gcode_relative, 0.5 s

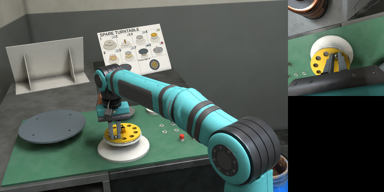R 690 166 94, 0 0 -100, 19 98 0, 14. Camera -316 416 701, 86 -31 -41, -37 -93 -5

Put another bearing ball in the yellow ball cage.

G91 G1 X-0.2 Y-0.7 Z-0.5 A0.0 B0.0 C0.0 S28.5
